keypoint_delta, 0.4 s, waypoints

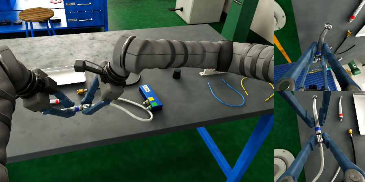R -129 490 522, -52 84 15, -25 -32 91, 16. L -183 487 505, 35 84 41, -25 -33 91, 13. Camera 588, 3 63 78, 100 -4 0

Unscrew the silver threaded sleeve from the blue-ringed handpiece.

R520566435454375651467360597 L499500499503504489497495514
